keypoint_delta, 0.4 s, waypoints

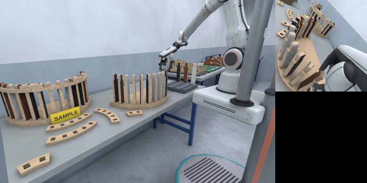R 227 203 1186, -2 100 1, -100 -2 -5, 24, tips 21 35 177, 21 99 178, 9 61 105, -14 57 93, -30 55 85. Base. Camera 402, -1 31 95, 100 2 0

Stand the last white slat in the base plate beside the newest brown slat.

R510451506495499497504500499t500500500i500500500m500500501r500500500l501500500 B500500500
